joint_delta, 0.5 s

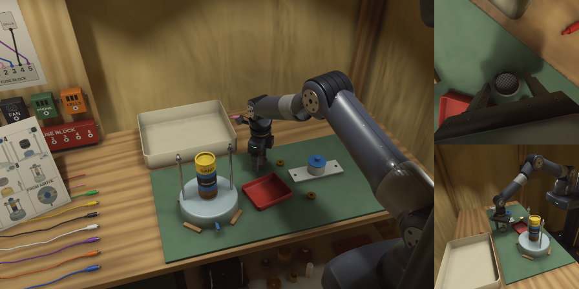R joints -14 76 44 0 60 -38, 665 151 833, 0 0 -100, 79 -61 0, 75. Torso joints 582. Base. Camera -299 498 1761, 75 -16 -64, -24 -97 -5

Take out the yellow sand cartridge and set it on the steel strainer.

R490399524500577511500
